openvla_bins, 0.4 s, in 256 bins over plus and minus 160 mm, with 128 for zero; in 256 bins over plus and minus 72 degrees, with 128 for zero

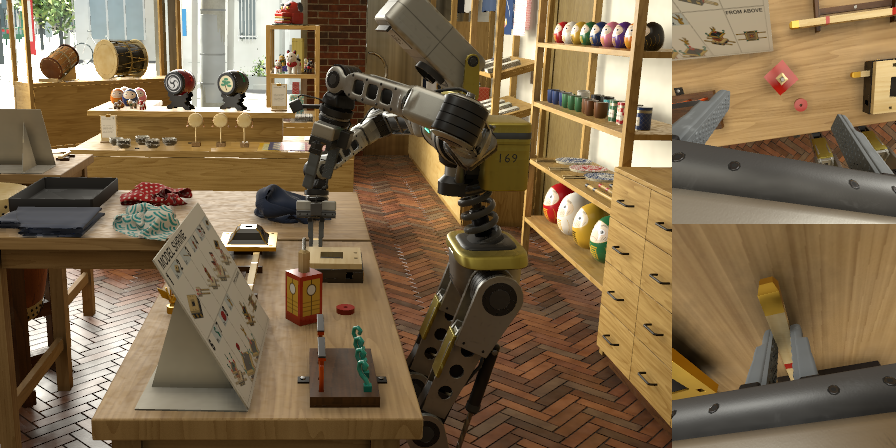R -57 56 2279, -2 100 -2, 100 2 1, 15. L -37 -98 1683, -26 91 31, 31 -22 92, 110. Base. Camera 640, 2 -97 -24

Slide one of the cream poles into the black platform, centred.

128 136 95 128 128 128 1 128 128 128 128 128 128 255 128 128 128
